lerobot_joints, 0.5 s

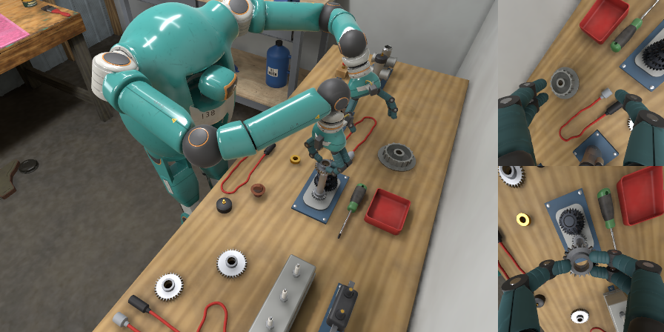R joints 88 25 -51 71 76 -100 69, 532 4 154, 6 9 -99, 99 -15 4, 23, tips 0 -21 129, 12 19 130, -12 19 131. L joints 71 64 -48 108 -116 85 -80, 555 236 171, 50 -1 -87, -62 -70 -35, 102, tips 0 61 145, 12 -58 147, -12 -58 147. Torso joints 482. Base. Camera 753 -600 818, -42 53 -74, 78 63 0
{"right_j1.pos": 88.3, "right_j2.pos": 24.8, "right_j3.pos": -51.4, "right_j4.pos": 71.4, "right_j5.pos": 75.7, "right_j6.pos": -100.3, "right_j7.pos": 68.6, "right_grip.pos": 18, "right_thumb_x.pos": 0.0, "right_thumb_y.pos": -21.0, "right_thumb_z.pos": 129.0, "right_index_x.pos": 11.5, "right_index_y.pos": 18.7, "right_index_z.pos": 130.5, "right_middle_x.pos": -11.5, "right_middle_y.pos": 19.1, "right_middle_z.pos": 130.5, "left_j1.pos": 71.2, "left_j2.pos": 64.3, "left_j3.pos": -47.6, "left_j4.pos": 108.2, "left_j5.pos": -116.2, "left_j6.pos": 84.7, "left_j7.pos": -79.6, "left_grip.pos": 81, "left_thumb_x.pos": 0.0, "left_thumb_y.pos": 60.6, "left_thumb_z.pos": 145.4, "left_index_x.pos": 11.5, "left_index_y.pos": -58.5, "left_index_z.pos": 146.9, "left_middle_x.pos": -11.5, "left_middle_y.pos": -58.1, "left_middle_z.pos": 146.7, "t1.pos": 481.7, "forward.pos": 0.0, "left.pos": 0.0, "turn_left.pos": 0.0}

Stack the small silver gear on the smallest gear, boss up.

{"right_j1.pos": 85.8, "right_j2.pos": 23.2, "right_j3.pos": -52.9, "right_j4.pos": 70.6, "right_j5.pos": 73.3, "right_j6.pos": -97.7, "right_j7.pos": 68.7, "right_grip.pos": 6, "right_thumb_x.pos": 0.0, "right_thumb_y.pos": -11.4, "right_thumb_z.pos": 124.1, "right_index_x.pos": 11.5, "right_index_y.pos": 10.7, "right_index_z.pos": 126.8, "right_middle_x.pos": -11.5, "right_middle_y.pos": 9.2, "right_middle_z.pos": 125.6, "left_j1.pos": 71.2, "left_j2.pos": 64.4, "left_j3.pos": -47.6, "left_j4.pos": 108.2, "left_j5.pos": -116.1, "left_j6.pos": 84.6, "left_j7.pos": -79.6, "left_grip.pos": 55, "left_thumb_x.pos": 0.0, "left_thumb_y.pos": 47.5, "left_thumb_z.pos": 145.6, "left_index_x.pos": 11.5, "left_index_y.pos": -36.9, "left_index_z.pos": 136.7, "left_middle_x.pos": -11.5, "left_middle_y.pos": -35.2, "left_middle_z.pos": 134.9, "t1.pos": 481.8, "forward.pos": 0.0, "left.pos": 0.0, "turn_left.pos": 0.0}
